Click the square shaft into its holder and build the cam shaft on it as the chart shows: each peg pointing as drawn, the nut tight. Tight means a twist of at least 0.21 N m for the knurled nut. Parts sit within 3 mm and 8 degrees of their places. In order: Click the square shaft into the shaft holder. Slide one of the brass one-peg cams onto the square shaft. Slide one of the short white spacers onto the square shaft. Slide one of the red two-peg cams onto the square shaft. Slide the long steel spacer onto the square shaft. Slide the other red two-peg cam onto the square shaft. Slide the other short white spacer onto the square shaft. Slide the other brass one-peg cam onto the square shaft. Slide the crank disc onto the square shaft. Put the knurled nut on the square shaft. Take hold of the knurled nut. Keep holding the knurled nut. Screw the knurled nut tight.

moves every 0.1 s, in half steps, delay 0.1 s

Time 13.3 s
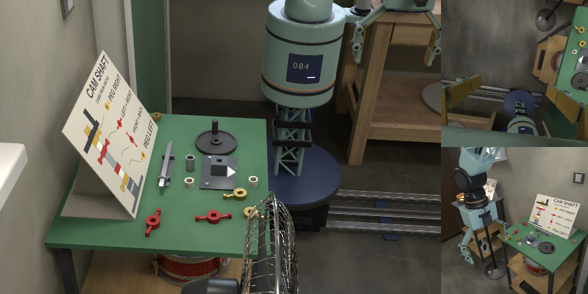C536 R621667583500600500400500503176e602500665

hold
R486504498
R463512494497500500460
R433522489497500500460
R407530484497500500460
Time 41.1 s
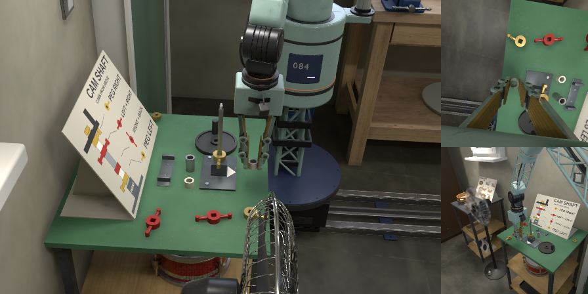C536 R529716544500600499400500504024e551538614

R478386510
R477384511
R477382511
R472386513503502500500
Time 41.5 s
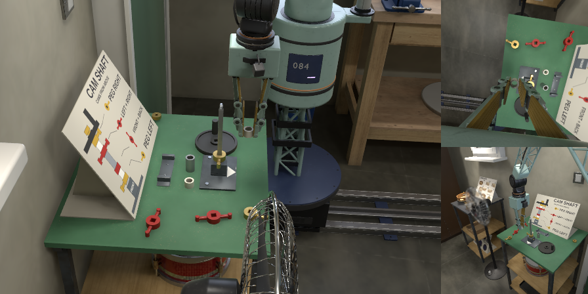C536 R524691547500600499400500504024e552525629

R459398520
R448418523
R442456526
R441490528
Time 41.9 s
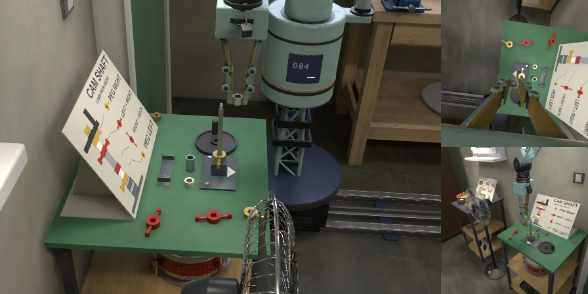C536 R514673552500600499400500505024e550518639

R453512520
R471520512
R489518504
R496514502
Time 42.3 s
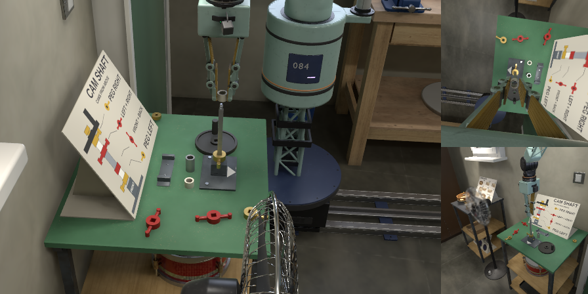C536 R507677554501600500400501505024e545519639

hold
R500502500
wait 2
R500502500
R500506500
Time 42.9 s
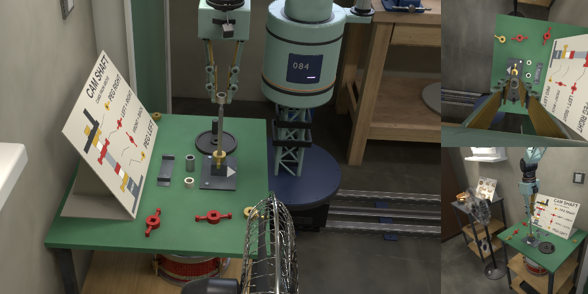C536 R507677555500600500400500505024e545519639

R500510500
R500512500
R500510500
R500510500
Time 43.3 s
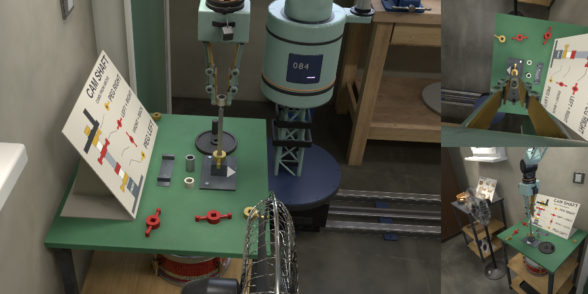C536 R507679555500600500400500505024e545520638

R500510500
R500512500
R501512501
R501510501
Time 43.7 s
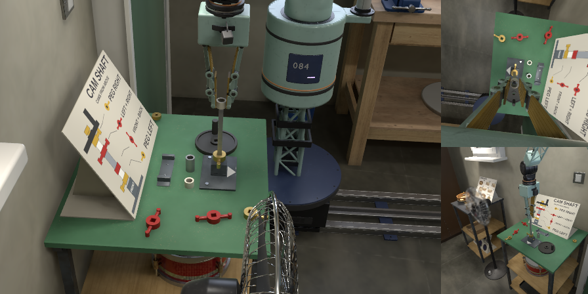C536 R507682555500600500400500505024e544521637

R500510500
R499510499
R499512499
R500512500
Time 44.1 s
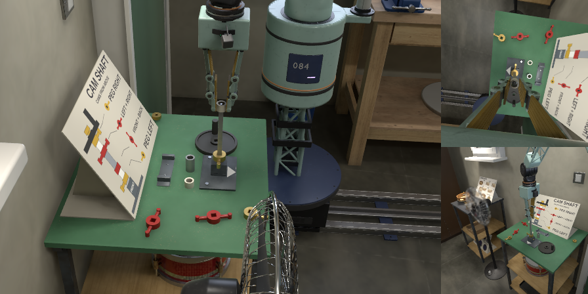C536 R507684555500600500400500505024e544522635

R500510500
R500506500
hold
hold
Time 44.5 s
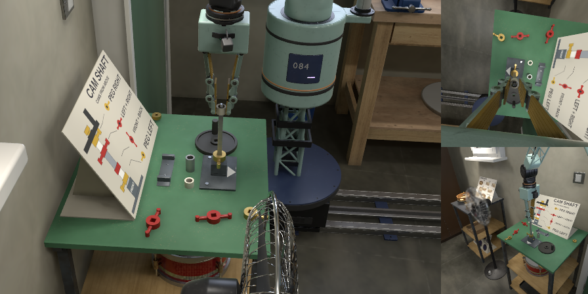C536 R507686555500600500400500505024e544523635

hold
R500522500
R500544500
R500566500
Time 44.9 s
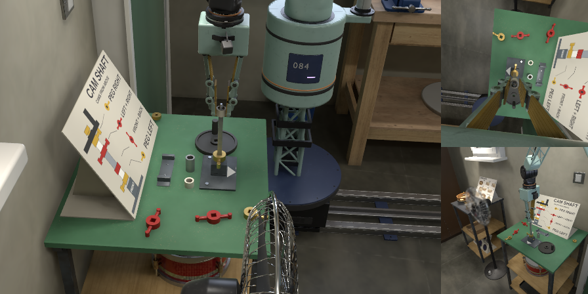C536 R507692555500600501400500505024e543525632

R500574500
R500584500
R500582500
R500572500
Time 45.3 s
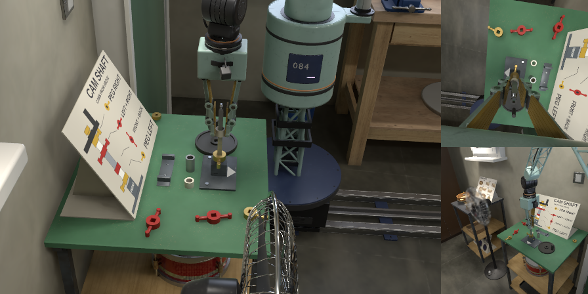C536 R507708555500600501400500505024e539534624

R500562500
R500544500
R500530500
R500518500
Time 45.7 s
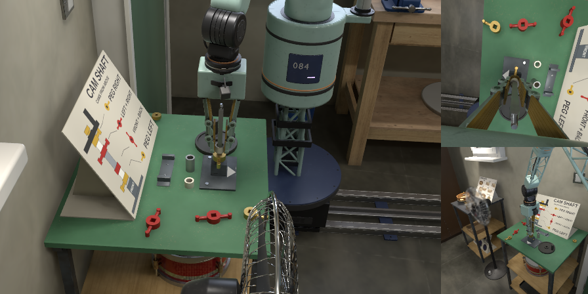C536 R507718554500600500400500505024e536539619

R500510500500500500517
hold
hold
hold
